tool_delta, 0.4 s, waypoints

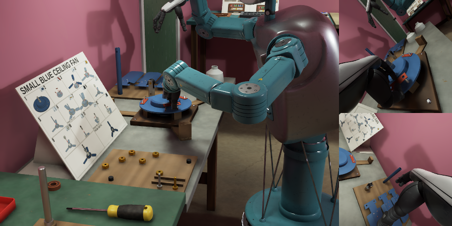R 0 344 1866, 0 100 0, -98 0 -22, 96, tips 15 -12 123, 21 106 124, 4 106 125. L -4 543 1488, -4 96 27, 26 27 -93, 4, tips 18 -33 106, 19 -59 108, 6 -44 65. Base. Camera 616, -1 36 93, 100 2 0

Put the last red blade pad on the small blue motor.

R500500500t500500500 L500503508500500501497t500496498i501504498m500500500 B500500500
